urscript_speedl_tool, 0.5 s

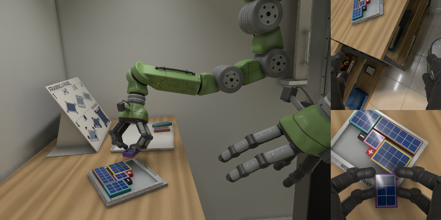R -133 286 702, -18 89 -42, -92 0 39, 27, tips 18 -22 130, 18 21 130, -18 23 131, -18 -23 131. L 160 212 394, -53 74 41, 83 36 42, 126, tips 18 74 147, 18 -74 147, -18 -74 147, -18 74 147. Base. Camera 350, -1 23 97, 100 5 0

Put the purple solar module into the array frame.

speedl(in_tool([0.074, -0.065, 0.043, -0.33, 0.00, 0.62]), a=5) # right
rq_move(201) # right
set_thumb([0.000, 0.000, 0.000]) # right
set_index([0.000, 0.000, 0.000]) # right
set_middle([0.000, -0.001, -0.002]) # right
set_ring([0.000, 0.002, -0.002]) # right
speedl(in_tool([-0.001, 0.000, 0.000, 0.00, 0.00, 0.00]), a=5) # left
rq_move(0) # left
set_thumb([0.000, 0.000, 0.000]) # left
set_index([0.000, 0.000, 0.000]) # left
set_middle([0.000, 0.000, 0.000]) # left
set_ring([0.000, 0.000, 0.000]) # left
set_base([0.000, 0.000, 0.000])
